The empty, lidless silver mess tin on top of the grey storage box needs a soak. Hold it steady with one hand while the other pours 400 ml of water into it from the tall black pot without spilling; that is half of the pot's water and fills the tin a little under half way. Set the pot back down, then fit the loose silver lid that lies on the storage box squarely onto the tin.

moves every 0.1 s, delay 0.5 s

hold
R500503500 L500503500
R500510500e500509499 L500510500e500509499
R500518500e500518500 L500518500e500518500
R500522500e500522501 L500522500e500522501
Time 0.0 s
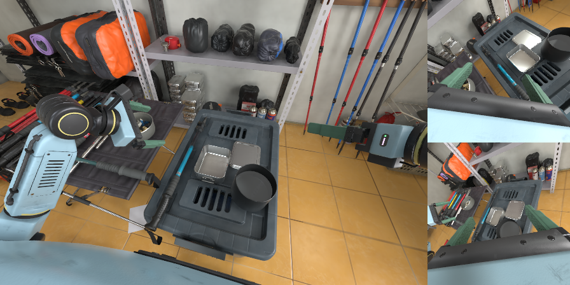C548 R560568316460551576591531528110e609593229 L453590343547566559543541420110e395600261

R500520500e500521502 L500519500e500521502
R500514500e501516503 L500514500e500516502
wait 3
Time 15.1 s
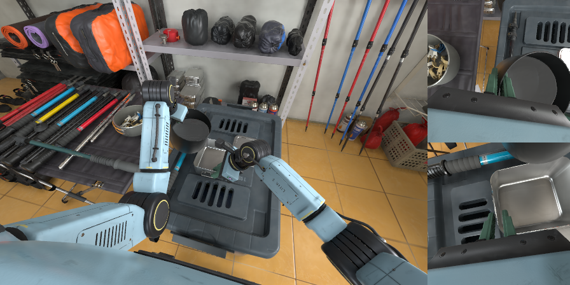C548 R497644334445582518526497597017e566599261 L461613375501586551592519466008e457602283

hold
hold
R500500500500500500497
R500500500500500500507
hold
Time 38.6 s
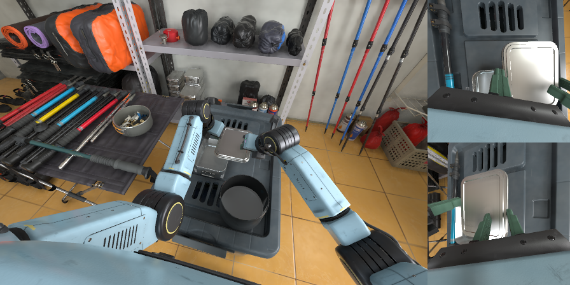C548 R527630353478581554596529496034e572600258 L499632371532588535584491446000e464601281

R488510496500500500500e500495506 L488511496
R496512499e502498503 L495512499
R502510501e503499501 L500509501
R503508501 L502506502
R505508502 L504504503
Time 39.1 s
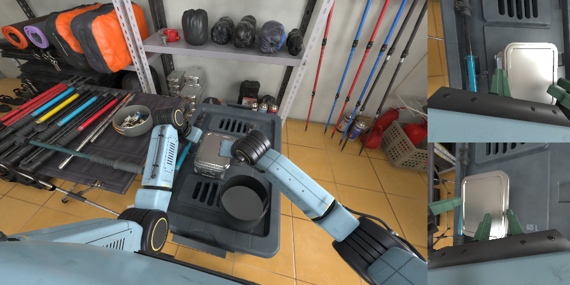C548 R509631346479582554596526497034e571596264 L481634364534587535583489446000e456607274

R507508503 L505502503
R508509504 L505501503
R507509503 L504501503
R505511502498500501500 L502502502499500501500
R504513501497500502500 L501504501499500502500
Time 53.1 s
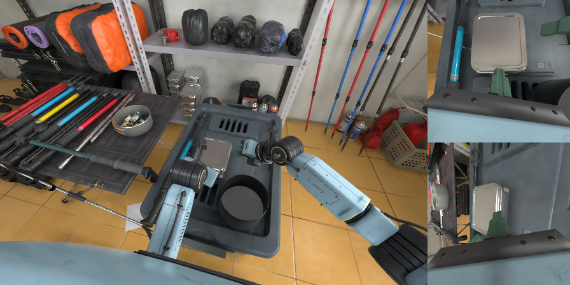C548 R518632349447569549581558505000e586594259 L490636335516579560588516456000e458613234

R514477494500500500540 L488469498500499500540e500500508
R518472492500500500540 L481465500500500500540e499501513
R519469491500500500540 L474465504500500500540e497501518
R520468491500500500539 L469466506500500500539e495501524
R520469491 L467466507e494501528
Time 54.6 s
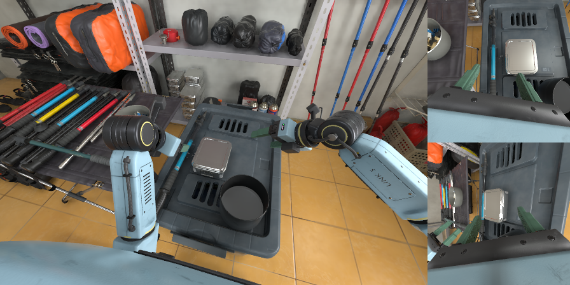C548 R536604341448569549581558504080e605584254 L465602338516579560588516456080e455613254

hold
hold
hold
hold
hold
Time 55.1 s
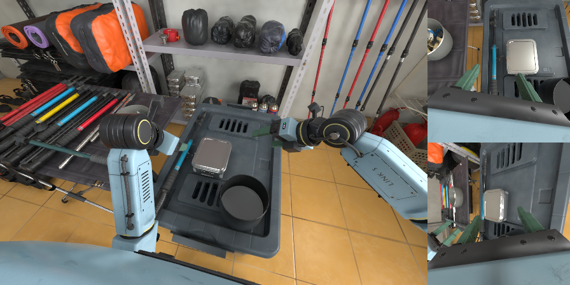C548 R537603341448570549581558504080e605584254 L465602338516579560588516456080e454613254

hold
hold
hold
hold
hold
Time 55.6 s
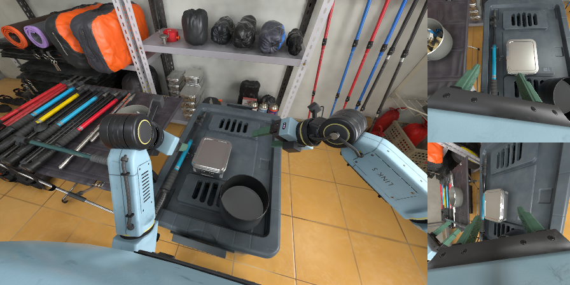C548 R537604341448570549581558504080e605584254 L465602338516579560588516456080e454613254

hold
hold
hold
hold
hold
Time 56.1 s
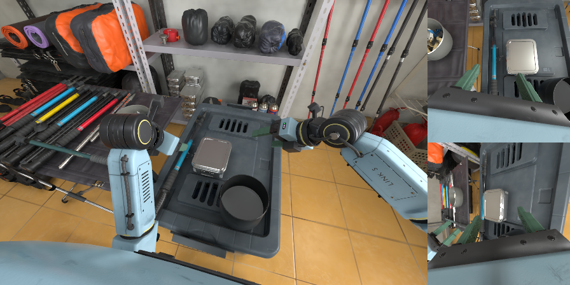C548 R537604341448570549581558504080e605584254 L465602338516579560588516456080e454613254

done
